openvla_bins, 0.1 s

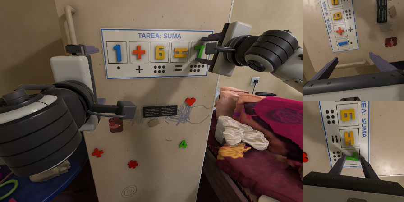R 187 -188 498, -15 -36 92, 21 -92 -33, 60. L -149 -65 372, -14 -37 92, 0 93 37, 128. Base. Head -2 22. Camera 1199, 0 -93 -37

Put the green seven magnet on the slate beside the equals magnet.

128 128 129 128 127 130 120 128 128 128 128 128 128 255 128 128 128 128 128
